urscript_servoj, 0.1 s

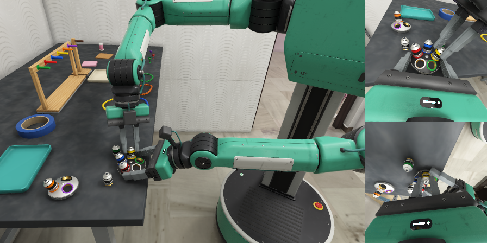R joints 76 76 -93 103 -92 55 155, 565 -443 47, 26 22 -94, -76 64 -7, 21. L joints 54 -19 -81 50 -126 17 -4, 589 -415 16, 32 -86 -40, -94 -35 1, 79. Torso joints 615. Camera 924 -87 471, -73 -39 -56, -50 87 4
servoj([1.3223, 1.3283, -1.6154, 1.7930, -1.6139, 0.9628, 2.7074]) # right
rq_move(207) # right
servoj([0.9376, -0.3293, -1.4081, 0.8777, -2.2025, 0.2979, -0.0630]) # left
rq_move(71) # left
set_torso([0.615])

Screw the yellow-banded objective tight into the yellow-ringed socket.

servoj([1.3218, 1.3278, -1.6135, 1.7945, -1.6142, 0.9655, 2.7219]) # right
rq_move(216) # right
servoj([0.9368, -0.3286, -1.4071, 0.8795, -2.2049, 0.2988, -0.0614]) # left
rq_move(93) # left
